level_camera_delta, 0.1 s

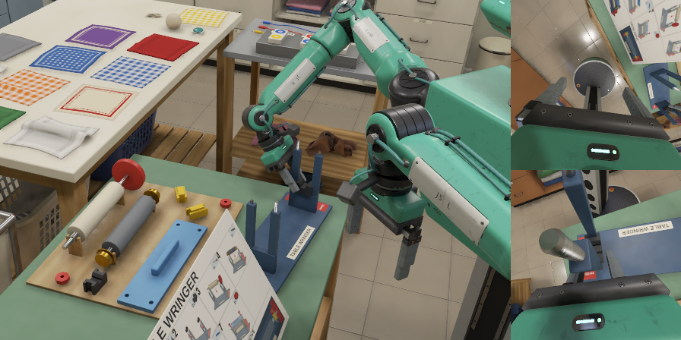R 154 909 1315, 56 79 -27, -43 0 -90, 40. L 217 607 708, 0 100 0, -48 0 88, 110. Base. Camera 999, 2 55 83, 100 -4 0

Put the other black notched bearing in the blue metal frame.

R500463500500500500500 L500500500500500500500 B500500500
